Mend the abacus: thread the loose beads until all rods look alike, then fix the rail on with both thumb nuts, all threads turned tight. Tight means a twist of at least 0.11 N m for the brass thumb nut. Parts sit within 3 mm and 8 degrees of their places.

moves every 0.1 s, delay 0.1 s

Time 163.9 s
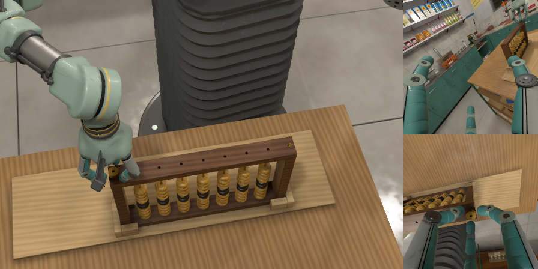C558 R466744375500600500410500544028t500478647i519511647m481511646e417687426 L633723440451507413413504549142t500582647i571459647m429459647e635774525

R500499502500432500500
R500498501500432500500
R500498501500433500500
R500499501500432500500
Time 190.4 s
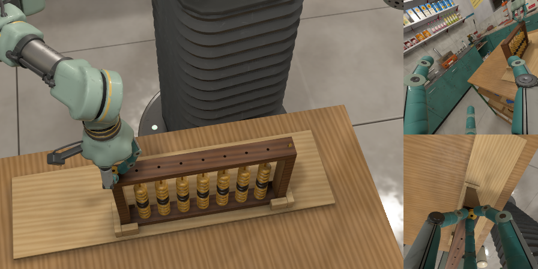C558 R467744375500600500507500600012t500486645i516505646m488505644e417690426 L633723439451507413413504549142t500582647i571459647m429459647e635774525

R499498501500516500500t501514492i475492485m517492490
R499498501499513500500
R499497501499509500500
Rt501514492i473494485m516489489
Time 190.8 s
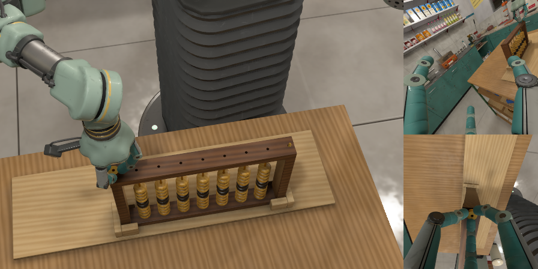C558 R467744375500600500524500597013t500487644i516504646m489507645e417691425 L633723440451507413413504549142t500582647i571459647m429459647e635774525

R500498502500503500500t501514492i472494484m516488489
Rt501513492
Rt501513492
Rt501513493i472495484
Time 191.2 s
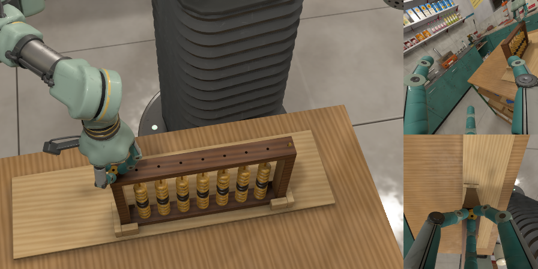C558 R466744375500600500528500596013t500487644i516505646m489508645e417691426 L633723439451507413413504549142t500582647i571459647m429459647e635774525

Rt501513493
Rt501513493i471495483
Rt502513492i471496483m517487488
R501498502500500500500t502513492
Rt502513493i471497484
Rt502513493
Rt502513493
Rt502513493i471497484
Rt502513493
Rt501510495i478495488m513490492
Rt500503499i492499497m505496498
Rt500499500i500501500m499500500
Rt500498500i501502500m498501500
Rt500498500i502502500m497502500
R500499501t500499499
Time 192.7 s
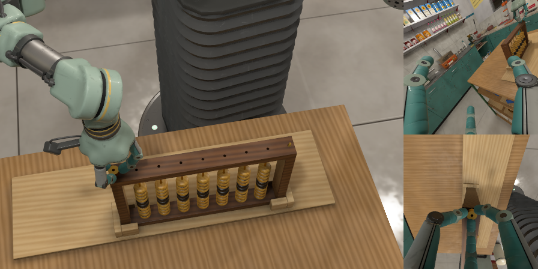C558 R467744375500600500528500596017t500484645i518505646m487508645e417691425 L633723440451507413413504549142t500582647i571459647m429459647e635774525

hold
Rt500500499
R499499501500499500500
R499498502500493500500
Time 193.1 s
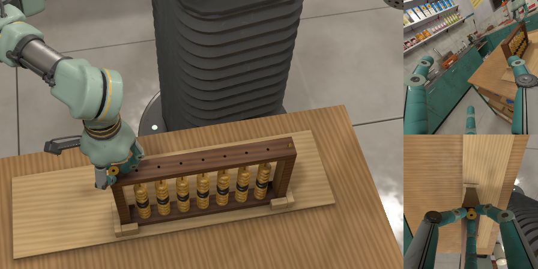C558 R467744375500600500528500596021t500483644i519507646m485510645e417691425 L633723440451507413413504549142t500582647i571459647m429459647e635774525

R499498502500487500500
R499498502500482500500
R499499502500481500500
R500499502500486500500
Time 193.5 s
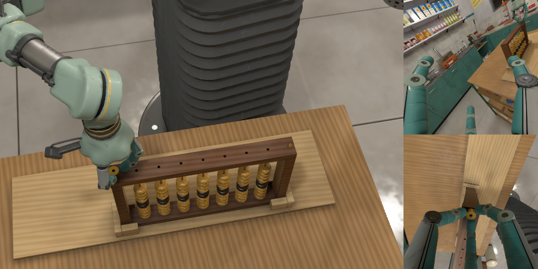C558 R466744376500600500513500599021t500482644i519507646m485510646e417690426 L633723440451507413413504549142t500582647i571459647m429459647e635774525

Rt500501500
hold
R500498501
hold
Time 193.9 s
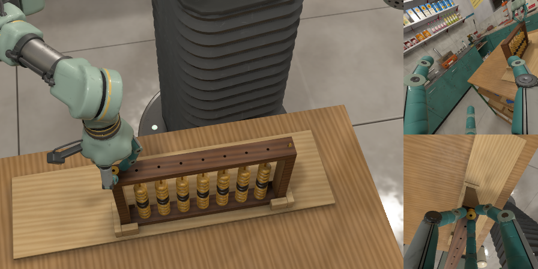C558 R467744376500600500504500600021t500483644i519507646m485510646e417690426 L633723440451507413413504549142t500582647i571459647m429459647e635774525

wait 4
R499499501
hold
hold
R498500501
R498501502500499500500t500496502i495502500m501498501
Rt500495502i494501500m502498501
Rm502498501
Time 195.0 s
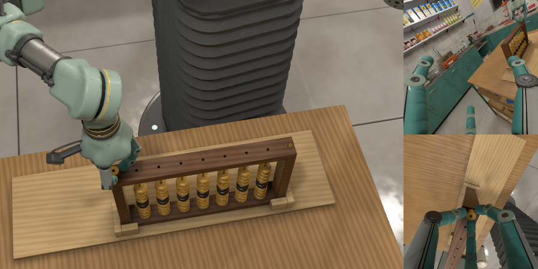C558 R466744375500600500504500600021t500482645i518507646m485509646e417690426 L633723440451507413413504549142t500582647i571459647m429459647e635774525

Rt500501500i497500499m502499499
Rt500509497i489496494m510494494
Rt500516493i480490488m519489488
Rt500519490i474487482m524487482
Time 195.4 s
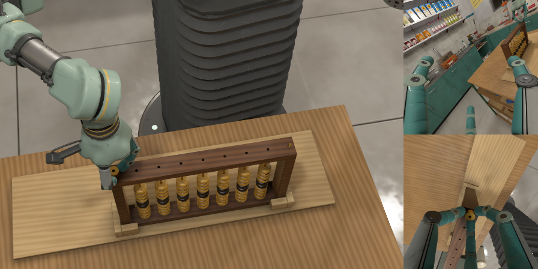C558 R466744376500600501503499600018t500481646i516507646m486507646e416690426 L633723440451507413413504549142t500582647i571459647m429459647e635774525

Rt500514493i481491488m521488486
R499498501499501500500t500510495i486494492m516491490
R499498501499504500500
R500498501499509500500
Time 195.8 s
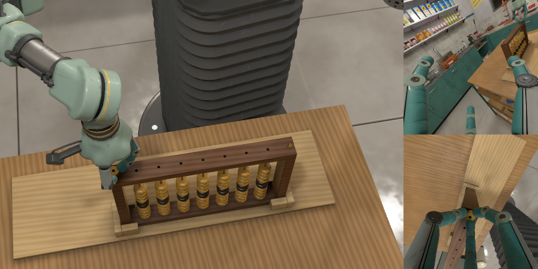C558 R466745376500600500504500600013t500484645i513505644m487507645e416690426 L633723440451507413413504549142t500582647i571459647m429459647e635774525

R500498501500512500500
R500498501500514500500
R500498501500516500500
R500498501500518500500i484495492m516489490
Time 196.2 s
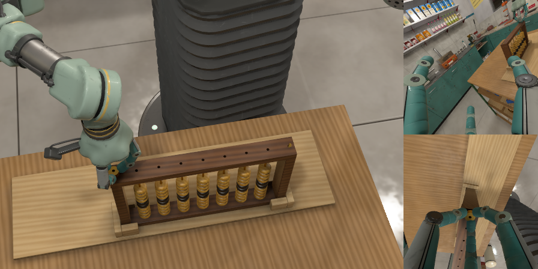C558 R466745376500600500517500599013t500484645i513504644m488508645e416691426 L633723440451507413413504549142t500582647i571459647m429459647e635774525

R499498501500518500500t500511495i483495491m516488489
R499498501500517500500m516487489
R499498501500514500500t500511494i482496490m516486488
R500498501500511500500t500513493i479495488m518484486
